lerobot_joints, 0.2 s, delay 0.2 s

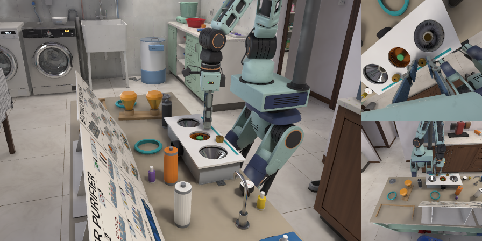R joints -71 23 -43 126 24 39 30, 347 209 919, 1 0 -100, -32 -95 0, 31. Torso joints 352. Base. Camera 753 1117 1361, -29 -86 -41, -95 31 2
{"j1.pos": -70.8, "j2.pos": 22.9, "j3.pos": -42.6, "j4.pos": 125.7, "j5.pos": 24.3, "j6.pos": 39.3, "j7.pos": 30.3, "grip.pos": 23, "t1.pos": 352.0, "forward.pos": 0.0, "left.pos": 0.0, "turn_left.pos": 0.0}

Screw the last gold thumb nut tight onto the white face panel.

{"j1.pos": -59.6, "j2.pos": 20.0, "j3.pos": -29.7, "j4.pos": 125.8, "j5.pos": 16.3, "j6.pos": 37.4, "j7.pos": -14.7, "grip.pos": 23, "t1.pos": 352.4, "forward.pos": 0.0, "left.pos": -0.1, "turn_left.pos": 0.0}
